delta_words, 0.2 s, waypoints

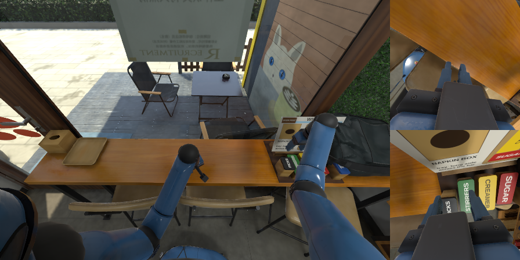R 524 648 472, -1 99 15, 100 0 3, 60. L -8 678 369, 7 96 26, 89 -18 42, 19. Base. Camera 1741, 0 73 68, 100 0 0

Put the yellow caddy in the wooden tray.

R left 1 up 1 tipaway 0 L left 2 tipaway 0 B498474493
